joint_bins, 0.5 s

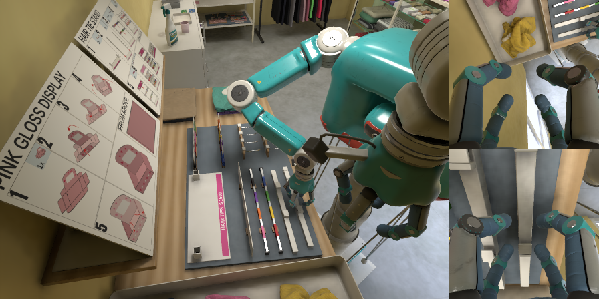R joints 59 34 -97 121 47 -72 1, 258 -100 56, 6 8 -99, -27 96 6, 42, tips 0 -28 123, 27 0 123, 0 27 123, -27 0 123. L joints 114 41 -75 62 -67 109 -40, 503 142 552, 0 0 -100, 0 -100 0, 42, tips 0 28 123, 28 0 123, 0 -28 123, -28 0 123. Torso joints 566. Base. Camera 749 185 861, -37 -58 -72, -82 56 -3

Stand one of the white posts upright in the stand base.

121 123 123 115 120 135 125 84 128 128 128 128 128 128 128 128 128 128 128 128 128 128 128 128 128 128 128 85 128 128 128 128 128 128 128 128 128 128 128 128 128 128 128 128
